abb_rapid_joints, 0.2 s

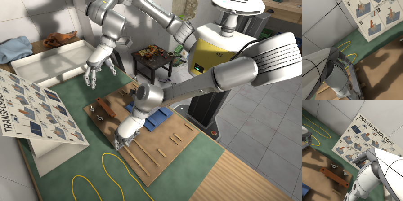R joints 119 70 -105 96 -87 58 -131, 654 -209 179, 0 0 -100, 100 4 0, 104, tips 9 -9 133, 26 111 135, 7 111 135, -11 44 71. L joints 119 35 -125 104 68 -46 111, 713 26 31, 1 -1 -100, -100 -9 -1, 64, tips 9 6 134, 17 -102 136, 7 -47 72, -11 -44 64. Torso joints 562. Base. Camera 844 303 602, -46 -49 -74, -75 66 3
T_ROB_R: MoveAbsJ [118.6,70.1,-104.6,95.6,-86.6,58.1,-131.4], vmax, fine, tool0;
T_ROB_R: g_MoveTo 103.7;
T_ROB_R: Set_thumb [8.9,-9.0,133.4];
T_ROB_R: Set_index [25.9,111.2,135.3];
T_ROB_R: Set_middle [6.9,111.1,135.2];
T_ROB_R: Set_ring [-10.7,43.8,70.8];
T_ROB_L: MoveAbsJ [119.3,35.1,-124.8,103.8,68.0,-45.9,111.0], vmax, fine, tool0;
T_ROB_L: g_MoveTo 64.3;
T_ROB_L: Set_thumb [9.3,6.0,134.1];
T_ROB_L: Set_index [16.6,-101.7,136.0];
T_ROB_L: Set_middle [6.9,-47.3,72.3];
T_ROB_L: Set_ring [-10.7,-44.0,63.7];
Set_torso [562.4];
Set_base [0.0,0.0,0.0];

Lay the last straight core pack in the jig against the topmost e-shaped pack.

T_ROB_R: MoveAbsJ [118.6,70.2,-104.6,95.7,-86.7,58.1,-131.4], vmax, fine, tool0;
T_ROB_R: Set_thumb [8.5,-9.0,133.5];
T_ROB_R: Set_index [26.1,111.6,135.3];
T_ROB_R: Set_middle [6.9,111.0,135.2];
T_ROB_R: Set_ring [-10.7,44.2,70.3];
T_ROB_L: MoveAbsJ [119.9,35.5,-124.6,104.0,68.9,-46.1,110.2], vmax, fine, tool0;
T_ROB_L: g_MoveTo 49.3;
T_ROB_L: Set_thumb [9.3,-5.8,136.2];
T_ROB_L: Set_index [17.0,-89.4,137.1];
T_ROB_L: Set_middle [6.9,-47.3,69.3];
T_ROB_L: Set_ring [-10.7,-44.6,61.8];
Set_base [0.0,0.2,0.0];
